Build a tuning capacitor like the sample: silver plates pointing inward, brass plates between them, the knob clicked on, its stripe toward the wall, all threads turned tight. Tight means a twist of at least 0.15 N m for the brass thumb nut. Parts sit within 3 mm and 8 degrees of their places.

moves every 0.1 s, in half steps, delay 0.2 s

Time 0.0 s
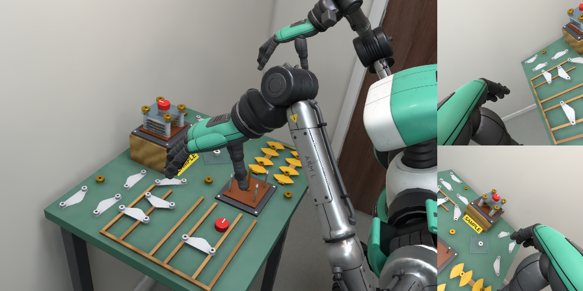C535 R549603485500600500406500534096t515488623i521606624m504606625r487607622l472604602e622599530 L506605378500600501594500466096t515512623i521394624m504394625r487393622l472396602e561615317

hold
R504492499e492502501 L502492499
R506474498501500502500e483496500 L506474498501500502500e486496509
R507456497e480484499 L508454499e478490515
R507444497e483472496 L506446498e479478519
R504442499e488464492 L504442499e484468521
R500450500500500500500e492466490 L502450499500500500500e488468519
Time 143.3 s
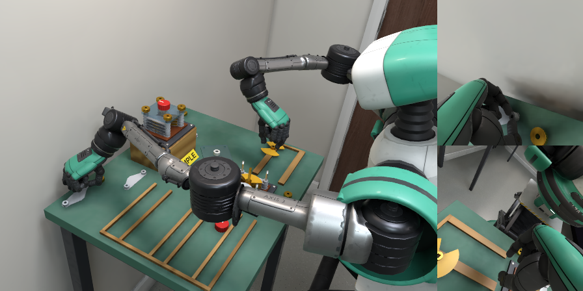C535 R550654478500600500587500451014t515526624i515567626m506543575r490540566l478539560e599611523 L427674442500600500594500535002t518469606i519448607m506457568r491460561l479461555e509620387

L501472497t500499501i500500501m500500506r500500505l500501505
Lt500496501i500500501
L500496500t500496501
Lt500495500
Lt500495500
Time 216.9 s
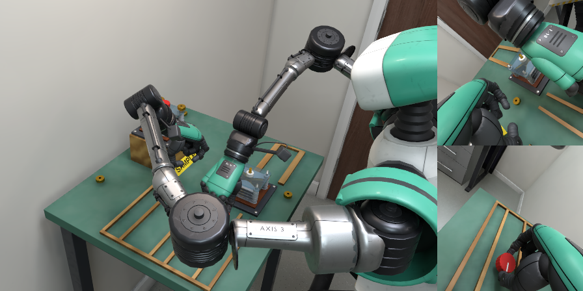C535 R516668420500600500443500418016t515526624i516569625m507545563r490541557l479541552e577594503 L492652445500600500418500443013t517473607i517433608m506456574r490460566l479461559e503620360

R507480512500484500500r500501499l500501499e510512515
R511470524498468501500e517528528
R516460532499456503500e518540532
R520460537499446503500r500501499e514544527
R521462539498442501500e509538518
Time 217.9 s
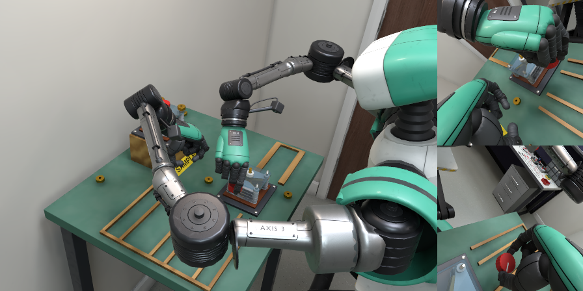C535 R524654434499600497515497401016t515526624i516569625m507545563r490543556l478542551e582606511 L492652445500600500418500443013t517473607i517433608m506456574r490460566l479461559e503620360

R522486541499440498500e484506487
R524490540499440498500e484504487
R524494542500440500500e484504487
R522498541502448499500e490502491
R520502535501456497500e496502495
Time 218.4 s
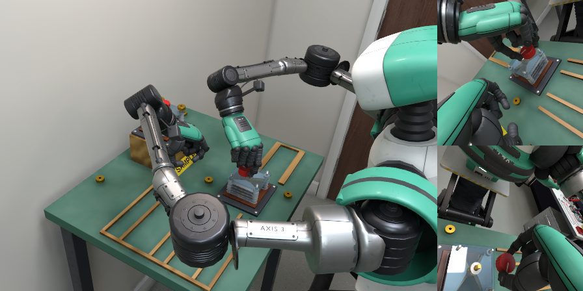C535 R531650447501600494568495427016t515526624i516569625m507545563r490543556l478542551e579608509 L492652445500600500418500443013t517473607i517433608m506456574r490460566l479461559e503620360

R514506527501470497500
R509506518502480499500
R505504509
hold
hold
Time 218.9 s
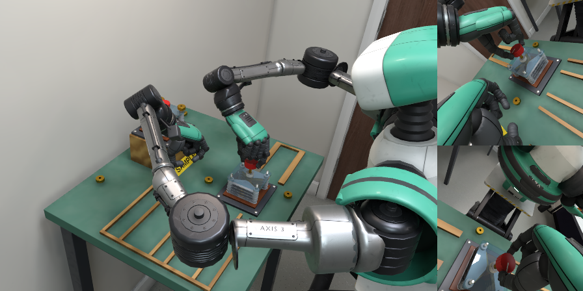C535 R534651452504600495581494442016t515526624i516569625m507545563r490543556l478542551e578609509 L492652445500600500418500443013t517473607i517433608m506456574r490460566l479461559e503620360

hold
R500502500
R501504502498502505500
R503506501498504507500
R503504501
R500504500
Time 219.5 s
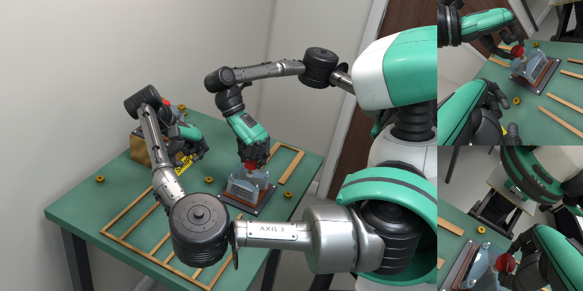C535 R534653452500600495580497441016t515526624i516569625m507545563r490543556l478542551e580610510 L492652445500600500418500443013t517473607i517433608m506456574r490460566l479461559e503620360

R500504500
R499506498
R502506499
R502508499
R500508500
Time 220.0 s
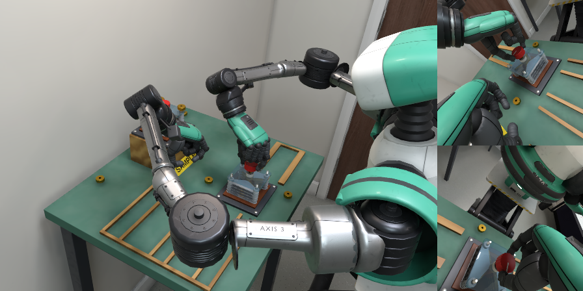C535 R534654452500600495580496440016t515526624i516569625m507545563r490543556l478542551e580610510 L492652445500600500418500443013t517473607i517433608m506456574r490460566l479461559e503620360

R500510500
R500508500
R502506499
hold
R500500500
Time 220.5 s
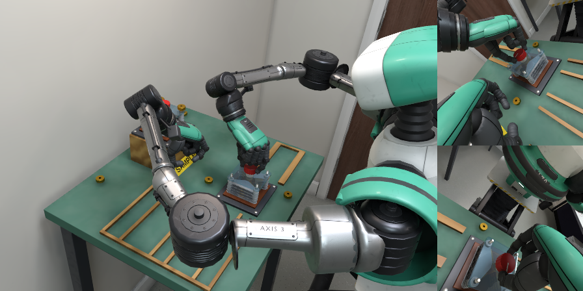C535 R534656452500600495580497441016t515526624i516569625m507545563r490543556l478542551e580611510 L492652445500600500418500443013t517473607i517433608m506456574r490460566l479461559e503620360

hold
hold
Rt501508498i500492498
Rt501500500i500499500
Rt500499500i500501500
Rt500499500i501502500
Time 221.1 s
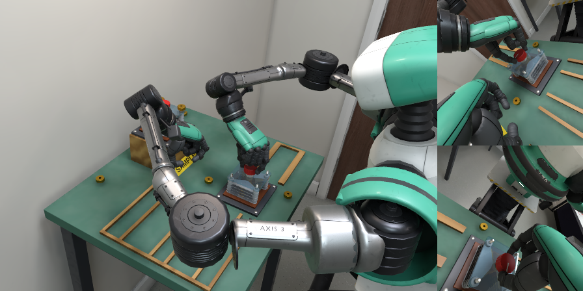C535 R534656452500600495580497440017t516525624i515570625m507545563r490543556l478542551e580612510 L492652445500600500418500443013t517473607i517433608m506456574r490460566l479461559e503620360

Rt500498500
Rt500497500i500502500
Rt500493500i500505500m500499504r500500503l500499503
Ri499504500m500499506r500499504
Rm500500506r500498507l501498506
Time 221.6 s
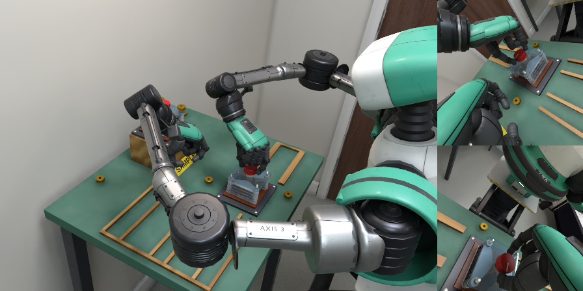C535 R534656452500600495580497440023t516521624i516573625m507545564r490542556l478542551e580612510 L492652445500600500418500443013t517473607i517433608m506456574r490460566l479461559e503620360

Rt499499500m500500506
R502494499m500500505r500500504l500500503
R499482498504500500500m500499504r500500502l500500502
R499474498509500501500r500500502l500500502e495478493
R499476498509500501500l500499502e492476490
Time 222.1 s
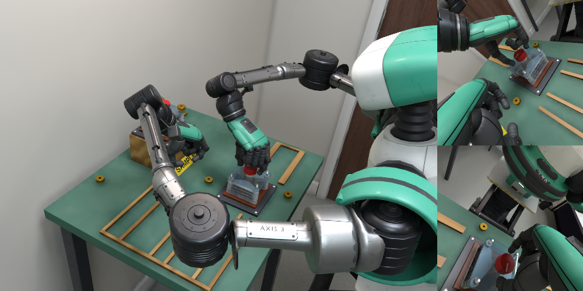C535 R534655452500600496580497440027t515518624i515576625m507544573r490541564l478540558e579611510 L492652445500600500418500443013t517473607i517433608m506456574r490460566l479461559e503620360

R501482497m500500501r500500502
hold
hold
hold
Rt505502501i500504500m500500501
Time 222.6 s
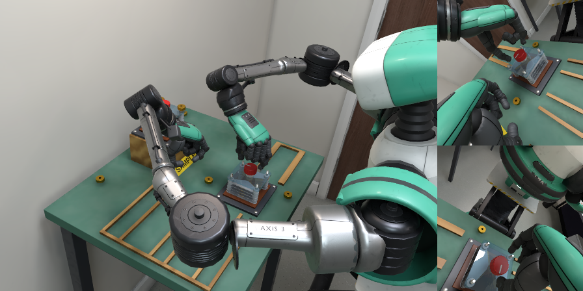C535 R534651452500600500580500440027t515518624i515576625m507543574r490541566l478539559e579608509 L492652445500600500418500443013t517473607i517433608m506456574r490460566l479461559e503620360

Rt530516498i501520499m499499515r500499504l501500501
Rt549538486i504542491m497529545r498509534l500501516
Rt548557468i509552481m497581544r494551554l492523541
Rt520565456i509545475m499602514r493595531l482564537
Rt492553462i508524483m501577486r495589501l478580508
Rt488529478i504511490m501534482l488560485
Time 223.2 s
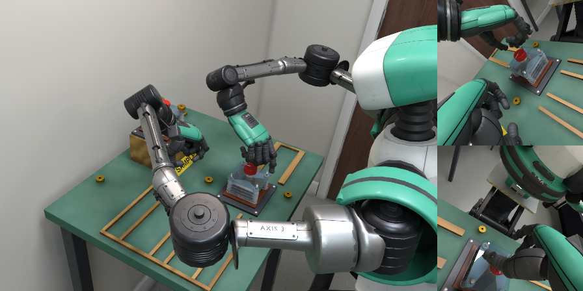C535 R534651452500600500580500440033t570562605i521625613m503594627r487566615l477548591e579608509 L492652445500600500418500443013t517473607i517433608m506456574r490460566l479461559e503620360

Rt493508494i501500500m500507494r500514491l497525485
Rt499492506i494478518m499479513r500494504l502505496
Rt493478513i490445529m499431515r502456517l502483511
Rt481466512i492420522m501404482r505414496l511440512
Rt469458501i497431507m503423455r506416460l516422483
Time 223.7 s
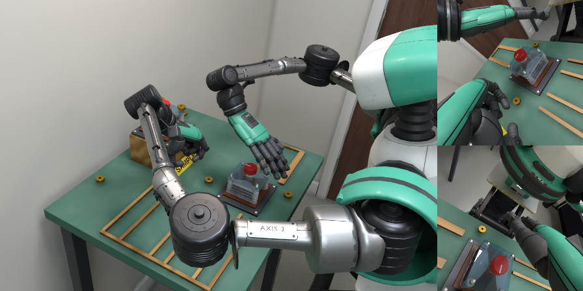C535 R534651452500600500580500440021t560597580i523629611m504635617r483632608l460620589e579608509 L492652445500600500418500443013t517473607i517433608m506456574r490460566l479461559e503620360

Rt470464493i500462498m502465454r505450447l514441463
Rt481477493i501489498r502487464l509477464
Rt492491497i500497499m500499492l504497484
Rt498498499i500498499r500500497l501500494
R500502500t497497498i500495499l501500496
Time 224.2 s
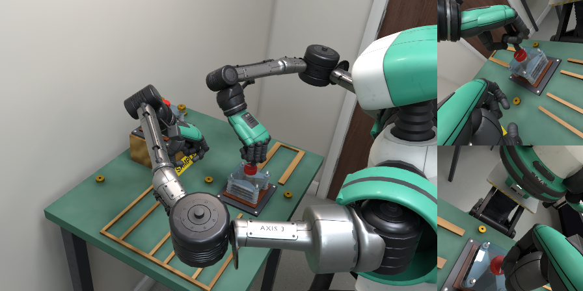C535 R534651452500600500580500440000t524547582i517554626m506544576r490540568l477539565e579608509 L492652445500600500418500443013t517473607i517433608m506456574r490460566l479461559e503620360

R500506500i501496499r500500499l500500497
R500510500t498498499i500497500
R500510500
R500510500
R500510500
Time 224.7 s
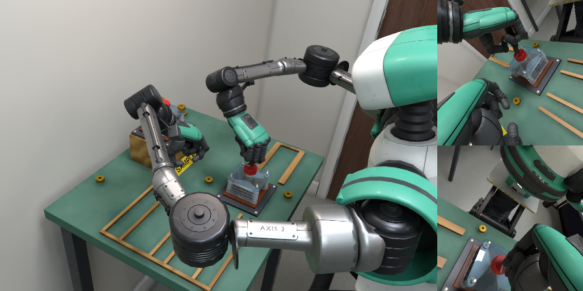C535 R533653452500600500580500440000t521544580i517548625m506544574r490540566l478539560e579608509 L492652445500600500418500443013t517473607i517433608m506456574r490460566l479461559e503620360

R500514500
R498518501
R498522501
R497526503
R497530503
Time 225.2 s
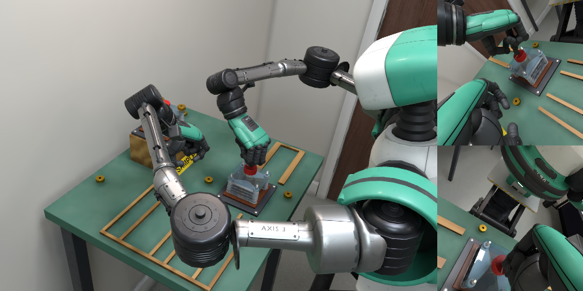C535 R534653451500600500580500440000t521544580i518545623m506544574r490540566l477539560e579609509 L493652445500600500418500443013t517473607i517433608m506456574r490460566l479461559e503620360

R495532504502500499500
R496536506i499506502
R495502504500500500500i499507502
Ri499508503
Ri499505502
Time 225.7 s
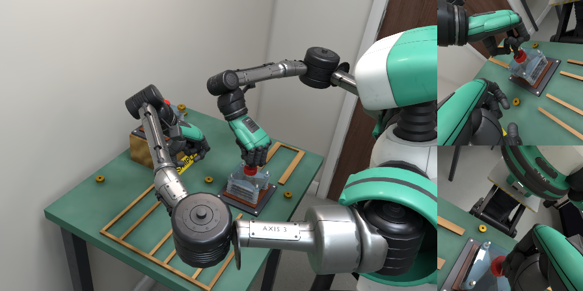C535 R534654451500600500580500441000t521543581i518543623m506544574r490540566l477539560e578609509 L493652445500600500418500443013t517473607i517433608m506456574r490460566l479461559e503620360

R501504502i499504501
hold
Ri500502501
R499498503i499505502 L498502501
R499482503
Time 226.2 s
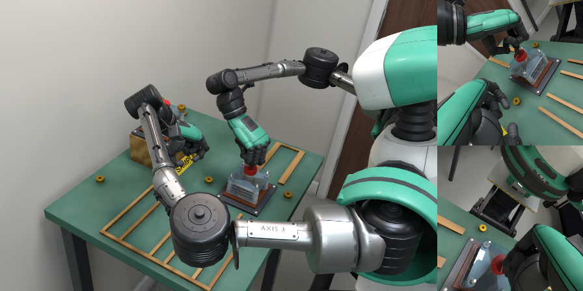C535 R534653451500600500580500441000t521544580i517547624m506544574r490540566l477539560e579609509 L493652445500600500418500443013t517473607i517433608m506456574r490460566l479461559e503620360

R501464502i500501500
R502454499i500498499e498474494
R502460499i500498499
R500478500
Ri500502501
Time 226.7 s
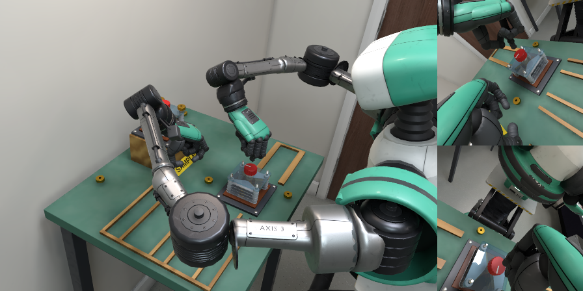C535 R534646452500600500580500441000t521544580i517546624m506544574r490540566l477539560e579605508 L492652445500600500418500443013t517473607i517433608m506456574r490460566l479461559e503620360

Ri500502501
hold
hold
Lt501504506i499493508
Lt501517516i497480516
Lt500530517i498468515
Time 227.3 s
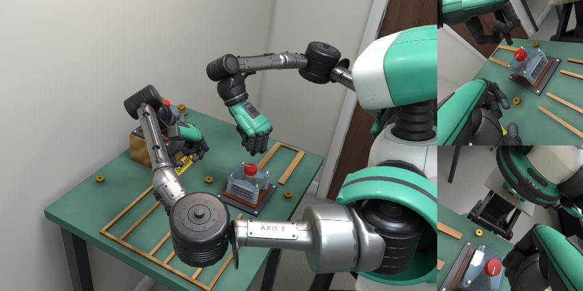C535 R533644452500600500580500440000t521544580i518548625m506544574r490540566l477539560e579605508 L492652445500600500418500443013t517473607i517433609m506456574r490460566l479461559e503620360

Lt499533509i499473507
Lt498522501i501483499
Lt498511498i501493498
Lt498504499
Li500498500
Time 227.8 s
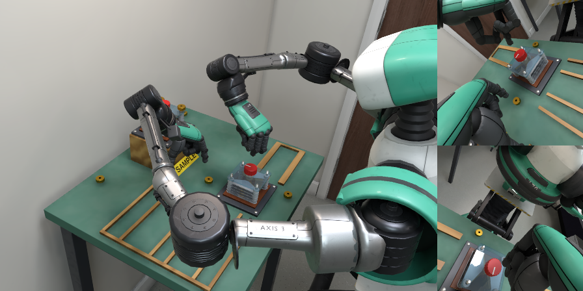C535 R533645452500600500580500440000t521544580i518548625m506544574r490540566l477539560e579605508 L492652445500600500418500443068t517510624i515397624m506456574r490460566l479461559e503620360

hold
hold
R501498502 Lt500498501i500504502
R497492510500504500500 Lt500489502i500511502
R493486520500508500500 Lt500484501i500511501
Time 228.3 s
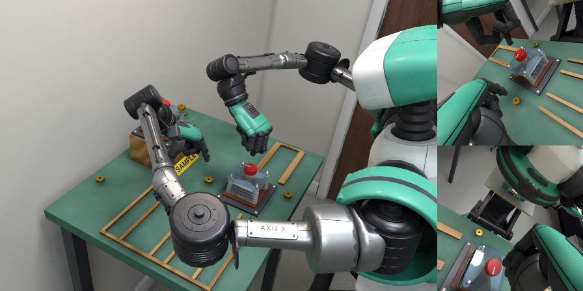C535 R533644452500600500580500441000t521544580i518548625m506544574r490540566l477539560e579605508 L492652445500600500418500443071t515512623i515395624m506456574r490460566l479461559e503620360

R489480538502518499500 Lt500488501i499510500
R486478552502526499500 Lt500492500
R482478560500532500500 Li500508499
R481482563500534500500 Lt500498498i500511500
R481486563500536500500e527492520 Lt500493499i500511500
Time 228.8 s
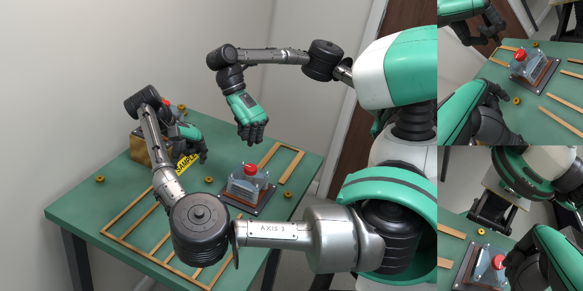C535 R531640461500600500571500429000t521544580i518548625m506544574r490540566l477539560e583604512 L492652445500600500418500443048t515496626i515410626m506456574r490460566l479461559e503620360

R480488561500536500500e526492518 L503498501t500490500i500512500
R482492560500536500500e523498517 L510494509500498500500t500489500i500506500
R482494560500536500500e523498515 L523494521500496500500t500489500i500505500
R481498563500536500500 L543506540500492500500t500495500i500501500
R481500563500534500500 L558524553500488500500t500499499i500507499m500500499r500500499l500500499
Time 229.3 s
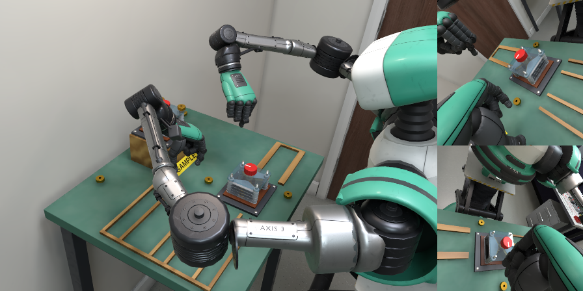C535 R526637477501600500544500410000t521544580i518548625m506544574r490540566l477539560e590603517 L494652446501600500418500442029t515485625i515425626m506456574r490460566l479461559e503620361

R481506558500530500500 L556542552500488500500t501500500i500503500m501500500r500500501l501500500
R483506551501524502500 L544548543500490500500i500501500r500500501
R488506537503516501500 L530540527t500495500i500503500m500500499r500500499
R494504524502510499500 L518526513502496499500t500498500i500501500m500500501r500500499
R498502511 L508514504t500498500i500502500
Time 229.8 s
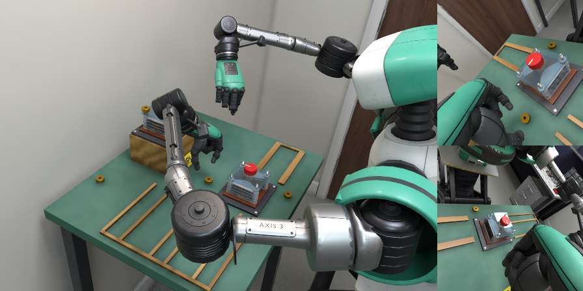C535 R521638492500600500518500402000t521544580i518548625m506544574r490540566l477539560e593604519 L506660458501600499424500435024t515481624i515428625m507457574r490460567l479461559e504624366

Lt500499500i500499500m500500501
R500500500
hold
L500500500
L500506500e499496498
L500516500
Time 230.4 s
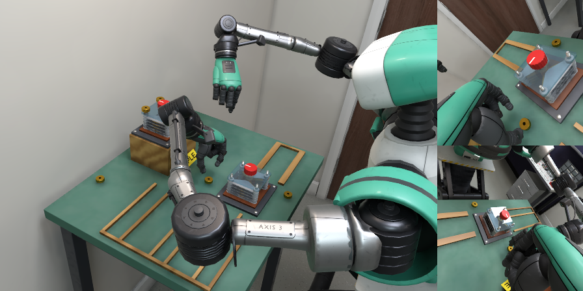C535 R520639495501600500515500401000t521544580i518548625m506544574r490540566l477539560e593605519 L507663459501600500424501435020t515478624i515429625m506457574r490460566l479461559e504626366

L498526501
L500532500501502502500
L499532498
L499528498
L500520500
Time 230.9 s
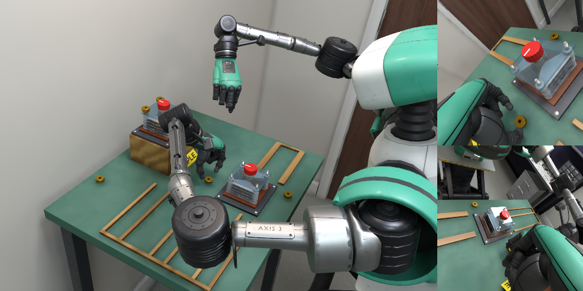C535 R520639495501600500515500401000t521544580i518548625m506544574r490540566l477539560e593605519 L507670459500600500424500435020t515478624i515429625m506457574r490460566l479461559e504628366

L502514499
L502508499
hold
hold
L500498500
